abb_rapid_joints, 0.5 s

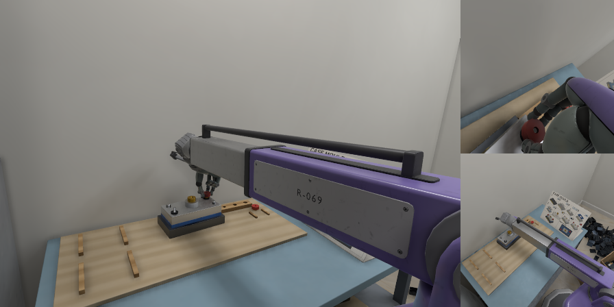R joints -17 87 258 -35 -75 76, 836 137 105, 1 1 -100, 60 -80 0, 23, tips 14 28 122, 24 65 123, 6 66 123, -8 28 66, -17 31 57. Torso joints 709. Base. Camera -63 308 473, 94 -27 -23, -27 -96 4
MoveAbsJ [-16.9,86.7,258.1,-35.3,-75.0,76.3], vmax, fine, tool0;
g_MoveTo 22.6;
Set_thumb [13.9,28.0,122.0];
Set_index [24.0,64.8,122.6];
Set_middle [5.5,66.3,123.1];
Set_ring [-8.0,28.4,66.2];
Set_little [-16.8,30.7,57.4];
Set_torso [709.3];
Set_base [0.0,0.0,0.0];

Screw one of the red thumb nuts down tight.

MoveAbsJ [-17.3,86.8,270.4,-36.4,-79.6,81.6], vmax, fine, tool0;
g_MoveTo 7.8;
Set_thumb [15.9,46.4,115.5];
Set_index [22.7,56.0,120.8];
Set_middle [5.5,55.4,119.0];
Set_ring [-8.0,28.3,64.3];
Set_little [-16.6,31.2,57.4];
